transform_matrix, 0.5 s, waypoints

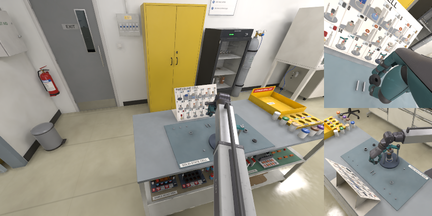R 846 -157 162, 0 -1 -100, 100 -7 0, 23, tips 15 27 122, 24 63 123, 6 66 122, -8 28 66, -17 31 57. Base. Camera 43 175 757, 82 4 -57, 5 -100 0
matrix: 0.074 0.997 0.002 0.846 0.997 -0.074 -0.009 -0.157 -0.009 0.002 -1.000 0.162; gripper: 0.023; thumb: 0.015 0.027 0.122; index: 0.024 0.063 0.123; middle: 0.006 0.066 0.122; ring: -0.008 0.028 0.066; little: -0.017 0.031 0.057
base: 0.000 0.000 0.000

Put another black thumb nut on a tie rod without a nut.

matrix: -0.265 0.964 0.002 0.801 0.964 0.265 -0.003 -0.183 -0.004 0.001 -1.000 0.220; gripper: 0.007; thumb: 0.018 0.045 0.116; index: 0.022 0.051 0.120; middle: 0.006 0.063 0.121; ring: -0.008 0.028 0.064; little: -0.016 0.031 0.058
